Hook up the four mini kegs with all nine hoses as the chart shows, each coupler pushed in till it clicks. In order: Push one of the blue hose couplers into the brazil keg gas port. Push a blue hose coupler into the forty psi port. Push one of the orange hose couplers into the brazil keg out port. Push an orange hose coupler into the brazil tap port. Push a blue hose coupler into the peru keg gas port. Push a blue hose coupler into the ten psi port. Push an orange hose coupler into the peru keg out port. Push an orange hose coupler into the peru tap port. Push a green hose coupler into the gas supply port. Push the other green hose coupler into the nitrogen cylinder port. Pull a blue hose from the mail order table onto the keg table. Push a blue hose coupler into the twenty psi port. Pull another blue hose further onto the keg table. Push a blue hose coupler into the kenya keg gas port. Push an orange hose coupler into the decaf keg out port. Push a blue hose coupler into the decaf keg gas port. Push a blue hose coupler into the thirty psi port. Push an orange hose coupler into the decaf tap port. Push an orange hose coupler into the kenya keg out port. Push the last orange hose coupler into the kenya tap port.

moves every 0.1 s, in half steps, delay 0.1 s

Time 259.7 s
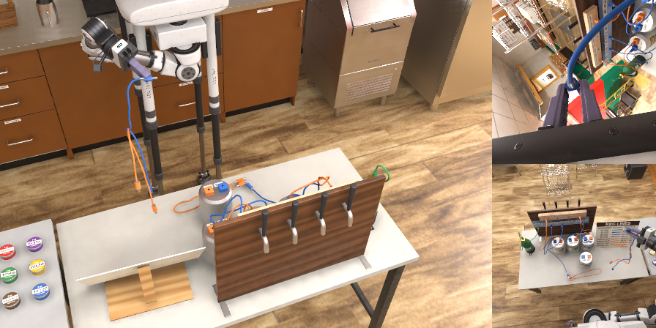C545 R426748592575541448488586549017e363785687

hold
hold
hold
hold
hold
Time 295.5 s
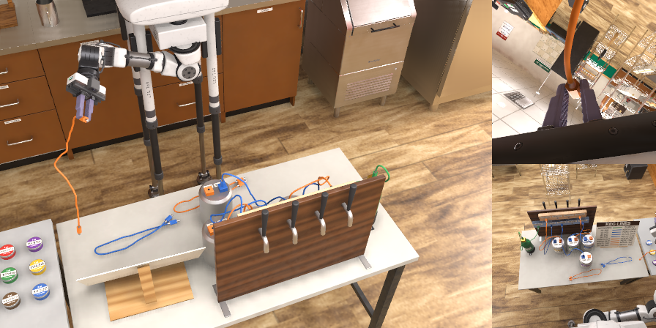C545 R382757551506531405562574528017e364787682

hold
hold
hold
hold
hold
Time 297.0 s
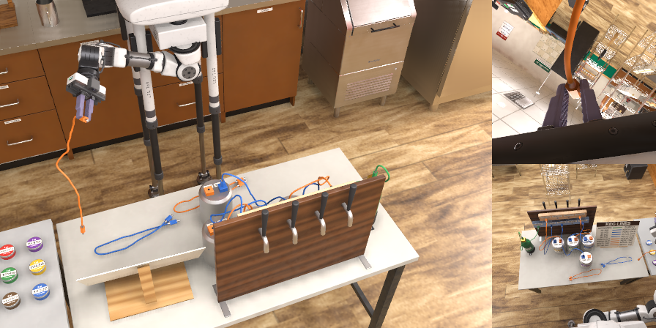C545 R382757551506531405562574528017e364787682

hold
hold
hold
hold
hold
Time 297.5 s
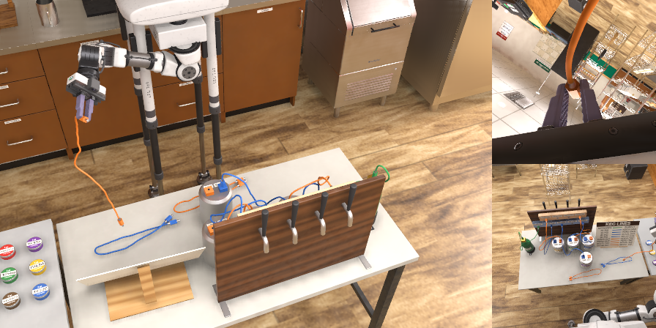C545 R382757551506531405562574528017e364787682

hold
hold
hold
hold
hold
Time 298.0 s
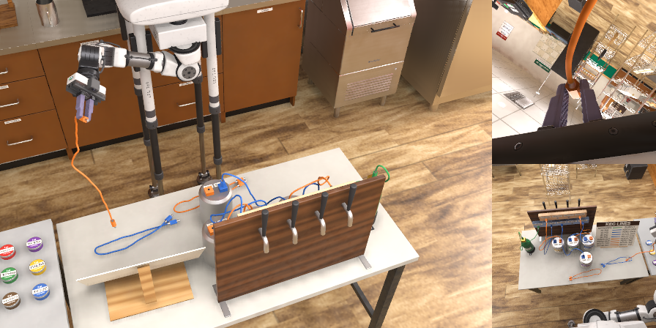C545 R382757551506531405562574528017e364787682

hold
hold
hold
hold
R518500486495494505500
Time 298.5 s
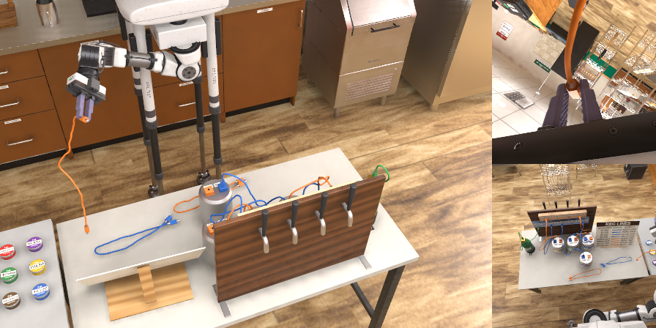C545 R382757551506531405562574528017e364787682

R535502472488486507500
R546506463485480508500
R546504463483478508500
R531500478488486505500
R510500493
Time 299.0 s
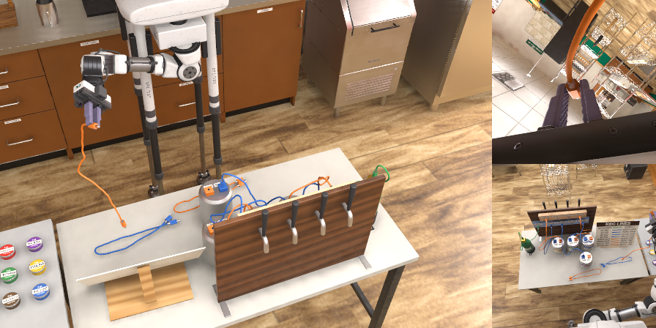C545 R391757544518521404553580527017e364793676

hold
R504506499497496503500
R533536493485478517500
R566570487472462532500
R595598479461458549500
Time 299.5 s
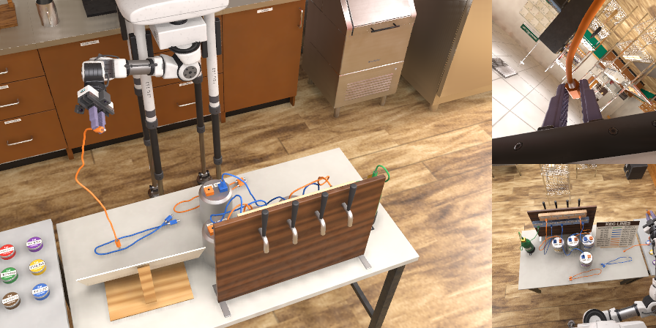C545 R396762543526516405544586526017e363798674

R612610477460464563500
R609614489469474568500
R593612503481484567500
R583610508489490570500
R581612508493492571500
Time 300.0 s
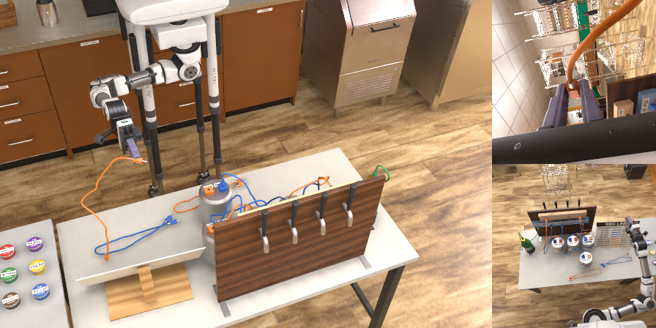C545 R424793541543514411479598505017e363819668

R583612507493490569500
R583610507493488569500
R583610507495484569500e523480471
R581610506496482567500e528472466
R581610506496480565500e533468464
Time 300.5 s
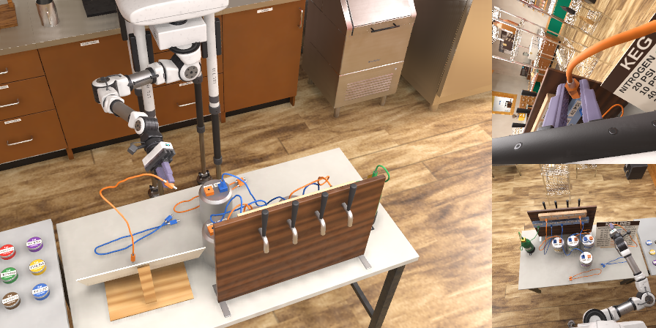C545 R443819542539533414430571495017e366816664

R581608508496478565500e541472455
R581610508496476565500e549474451
R581608508497474563500
R575602508498474558500
R564590508501476550500
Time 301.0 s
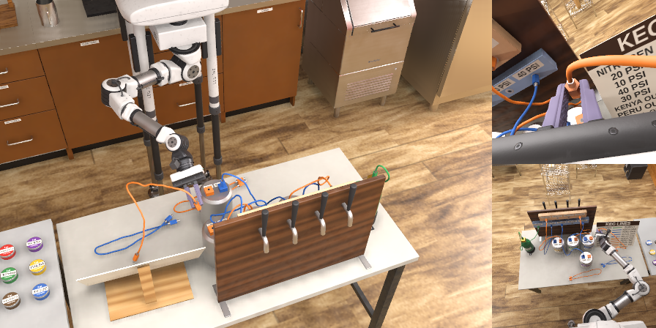C545 R466850544532552421405517473017e380809650

R545576504501482535500e545494465
R528566504500488521500e529504477
R512560501501494511500
R504554501
R500534500
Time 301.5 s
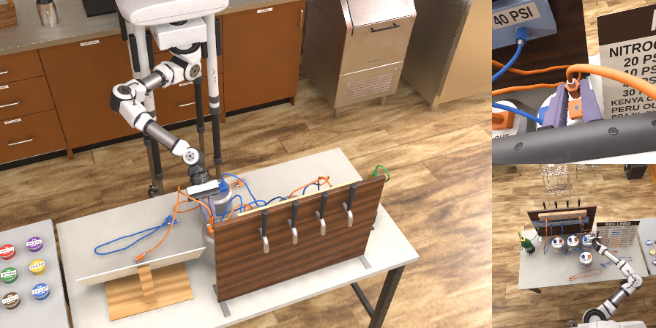C545 R473868544529558424407499463017e387812644

hold
hold
hold
hold
hold
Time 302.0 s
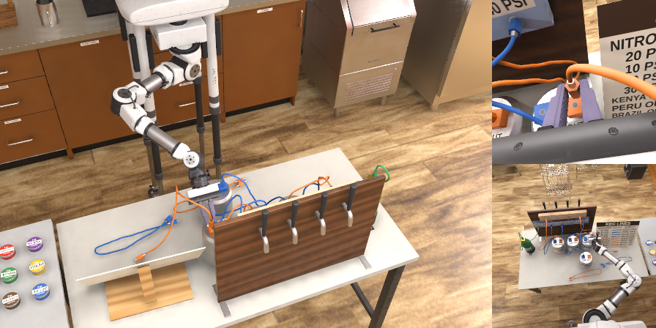C545 R473869545529558424407499464017e387814644

hold
hold
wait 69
R502502507
R504506514
R504506514502500501500
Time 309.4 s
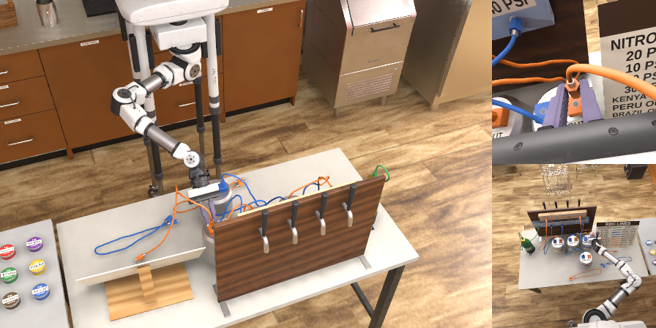C545 R473869545529558424407499463017e387814644

R504504509
R503508505
R501514502
R500514500
R500510500
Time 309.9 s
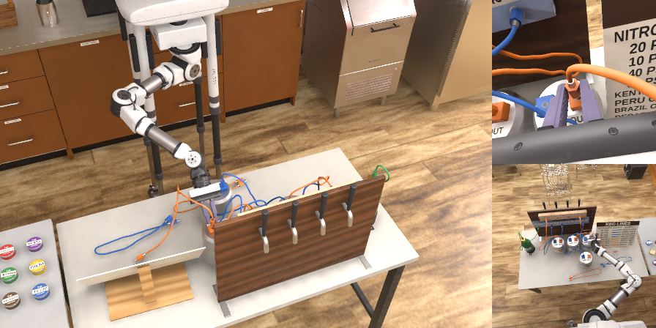C545 R474872547529559425407499464017e387815644

R500508500
R500508500
R500508500
R500508500
R500508500
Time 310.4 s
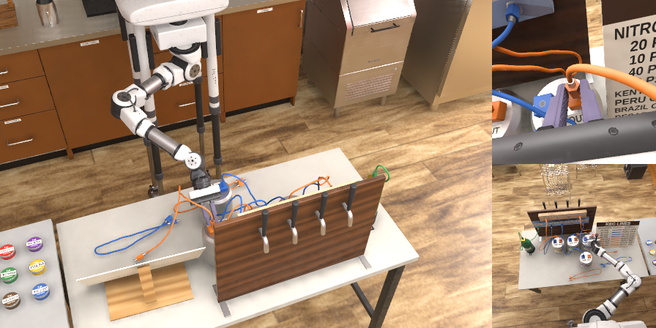C545 R474874547529559424407499464017e386817644

hold
hold
hold
hold
hold
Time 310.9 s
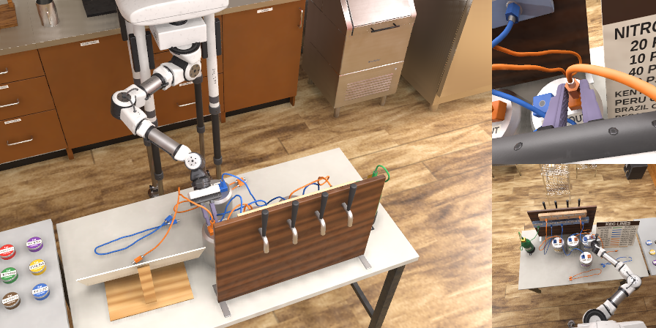C545 R474874547529558424407499464017e386818644

hold
R501510498504500501500
R501516496506500502500
R501522496
R501524496e508506494
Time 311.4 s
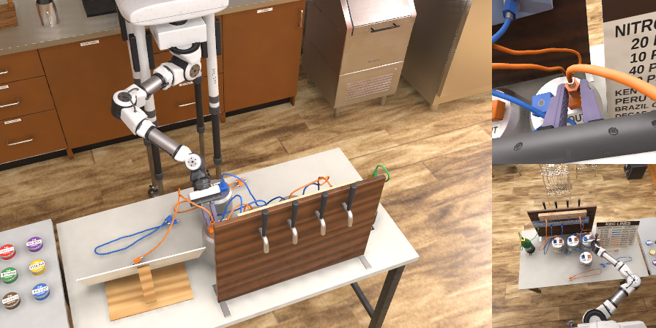C545 R474875547529560425407499463017e387817643

R501530496504500501500
R504532495
R502532494
hold
hold
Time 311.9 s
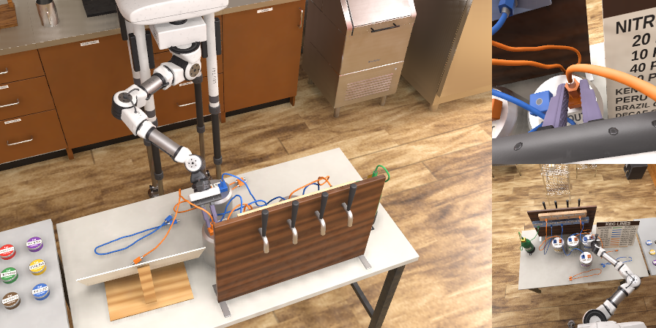C545 R474876547529560425407500463017e387818643

hold
R501516496
R501510498500500500500
R500504500
R500500500498500499500
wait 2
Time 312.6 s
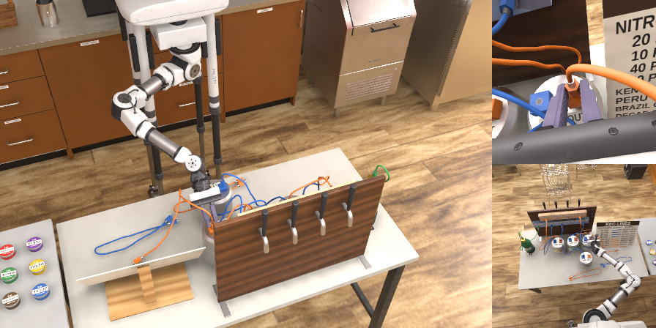C545 R474876547529559425407499463017e387819644

R500500500500500500518
hold
hold
hold
hold
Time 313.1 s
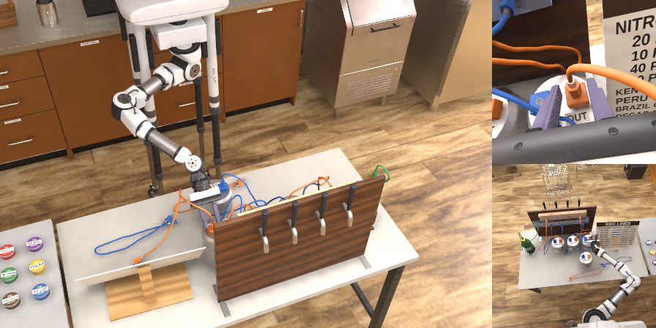C545 R474876547529559425407499463035e387819644

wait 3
R491474526
R479450552e462458533
R468430576501502498500e449438550
R459430586507504498500e448432558
R440440583524514496500e453418566
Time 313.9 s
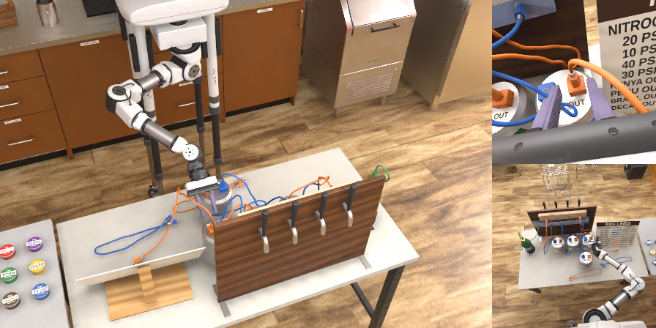C545 R469866559529559425407500464035e377808653

R417454574541524495500e465412567
R402470568552532494500e464446563
R395486564556532493500e464476556
R390508561560528492500e463496550
R391528557561522490500
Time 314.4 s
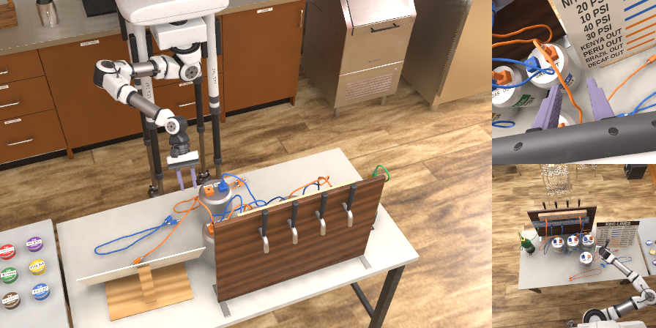C545 R446857577518583447402514490035e367797668

R403556550564520487500
R422578543564518487500
R445598533566520487500
R462610525565522491500
R476618518562524492500
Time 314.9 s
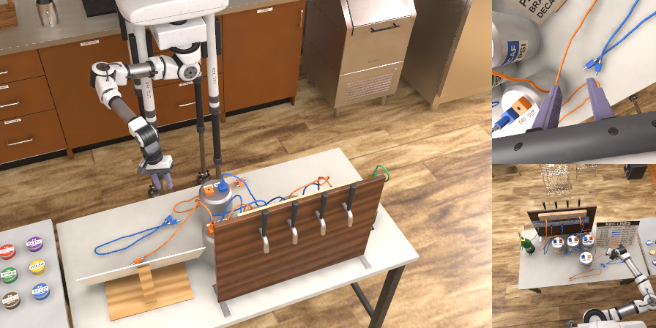C545 R425875588523597495405523519035e366809666

R484620514561524496500
R489618511560524500500
R491610510557522503500
R493592509547518503500
R494568507534512503500
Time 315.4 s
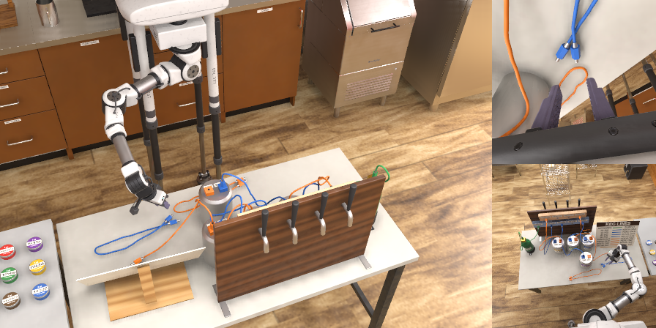C545 R422905591528587541412507547035e380829649

R495536503518506503500
R498512501506502502500
hold
R500500500
R502502501
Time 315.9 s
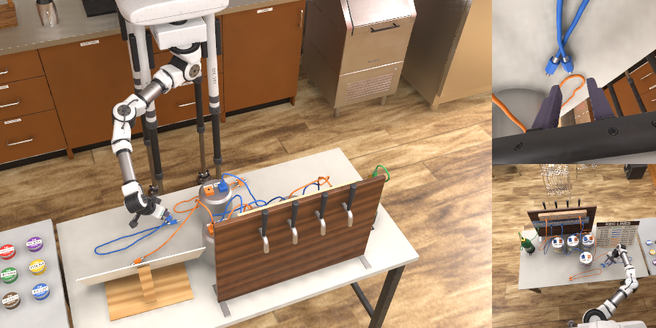C545 R421911592530582550414500551035e384833646

R510514517497502503500e484492512
R519528534493504504500e472488519
R523534544490504506500e466490526
R524534542491504504500e467500528
R515536527495502503500
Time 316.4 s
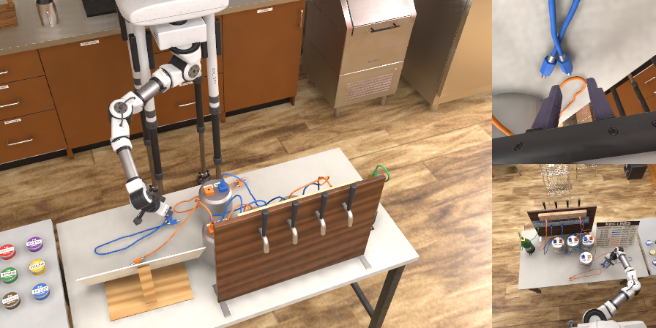C545 R425917599528585545415500553035e378831651

R506538510
R500532500
R501526498
R505514491
R508504486
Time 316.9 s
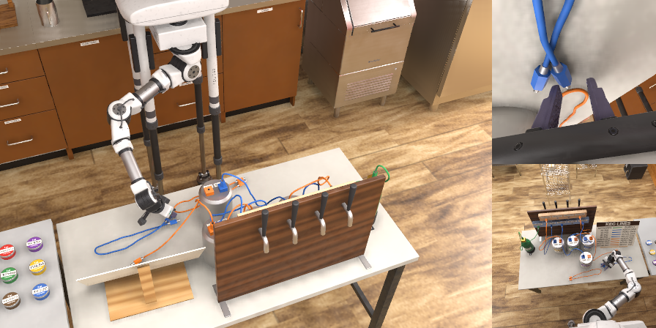C545 R426925601527586543416500553035e379836650

R505500481
R498500479
R491500479
R486500482
R487500488
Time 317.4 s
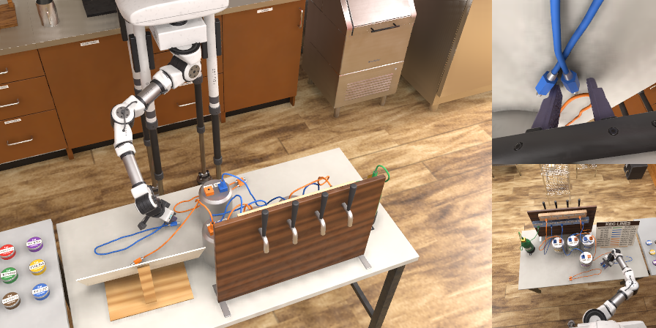C545 R426925596527586543416500553035e383837647

R491500493
hold
R498500499
hold
hold
hold
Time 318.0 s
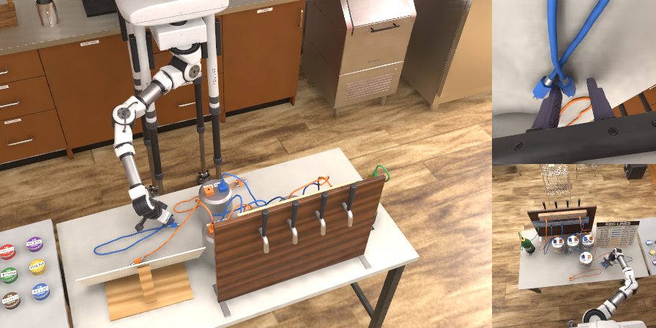C545 R424925595527586543415500553035e383837647

R502500494
R501500488498502501500
R502502484
R502502486
R503500490500502500500
hold
